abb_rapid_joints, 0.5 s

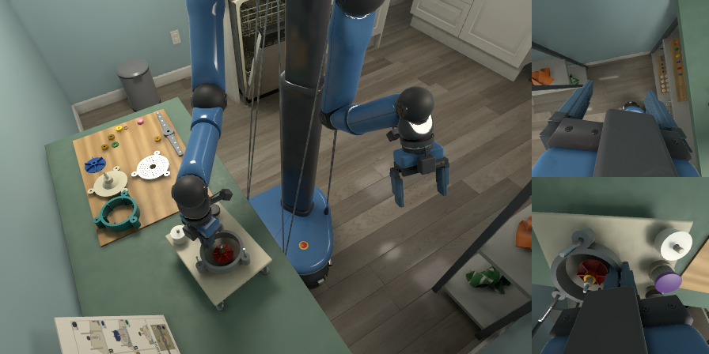R joints -29 32 64 0 -97 35, 555 53 114, 0 0 -100, -10 -99 0, 9. L joints 58 -9 145 0 -109 -18, 254 497 267, 24 40 -88, 66 -73 -15, 94. Torso joints 839. Base. Camera 838 447 930, -52 -35 -78, -52 86 -4
T_ROB_R: MoveAbsJ [-29.5,32.4,64.3,0.0,-96.5,35.4], vmax, fine, tool0;
T_ROB_R: g_MoveTo 8.7;
T_ROB_L: MoveAbsJ [58.1,-8.8,145.4,-0.2,-108.7,-18.1], vmax, fine, tool0;
T_ROB_L: g_MoveTo 94.0;
Set_torso [839.1];
Set_base [0.0,0.0,0.0];

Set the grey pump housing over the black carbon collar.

T_ROB_R: MoveAbsJ [-29.5,32.4,62.1,0.1,-94.3,35.4], vmax, fine, tool0;
T_ROB_R: g_MoveTo 0.0;
Set_base [-0.1,-0.1,0.0];
